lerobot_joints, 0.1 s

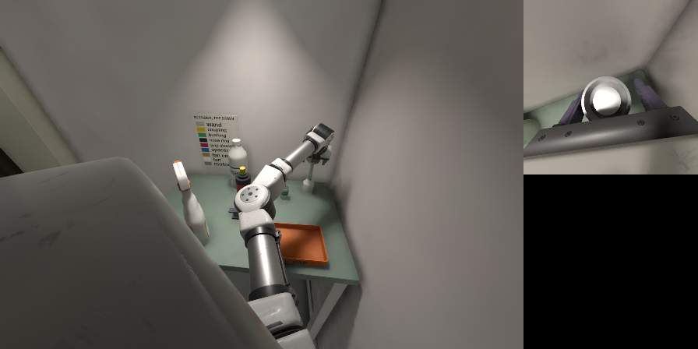R joints -62 90 75 63 116 73 -32, 901 407 1058, 50 31 -81, 52 -86 -1, 81. Torso joints 669. Base. Head 46 35. Camera 231 64 1478, 57 59 -57, 72 -69 0
{"j1.pos": -62.1, "j2.pos": 90.3, "j3.pos": 75.2, "j4.pos": 62.8, "j5.pos": 115.7, "j6.pos": 72.5, "j7.pos": -31.5, "grip.pos": 73, "t1.pos": 669.5, "forward.pos": 0.0, "left.pos": 0.0, "turn_left.pos": 0.0, "pan.pos": 46.1, "tilt.pos": 35.0}

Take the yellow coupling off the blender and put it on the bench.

{"j1.pos": -62.8, "j2.pos": 90.6, "j3.pos": 75.0, "j4.pos": 64.2, "j5.pos": 115.5, "j6.pos": 73.2, "j7.pos": -32.1, "grip.pos": 73, "t1.pos": 669.6, "forward.pos": 0.0, "left.pos": 0.0, "turn_left.pos": 0.0, "pan.pos": 46.1, "tilt.pos": 35.0}
